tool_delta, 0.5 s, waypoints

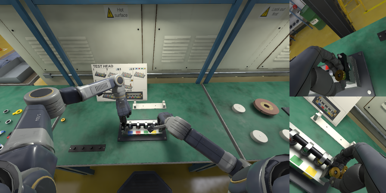R 97 589 285, -1 100 0, -13 0 99, 21, tips 15 28 124, 24 64 125, 7 64 125, -10 43 56, -22 42 51. L -134 591 336, 1 100 1, -31 0 95, 20, tips 15 -29 124, 24 -64 125, 6 -64 126, -10 -42 57, -22 -41 52. Base. Camera 710, 0 75 66, 100 0 0

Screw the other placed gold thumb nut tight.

R499501501500499526507t500497500i500504500m500504500r500499500l500501500 L500501499501501526508t501505500i500496500m500496500r500499499l500500500 B500500500
